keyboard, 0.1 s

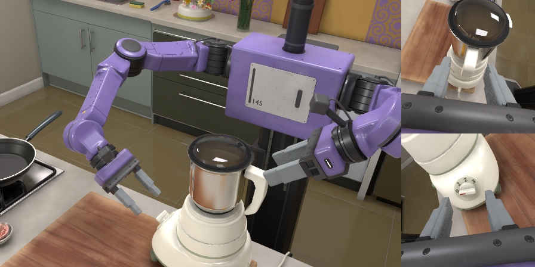R -86 638 724, 74 56 -39, -62 32 -72, 52. L 166 427 590, -70 64 31, 40 0 92, 53. Camera 806, 3 52 85, 100 -7 0

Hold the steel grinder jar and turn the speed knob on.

L> a2 f8 w1 e1
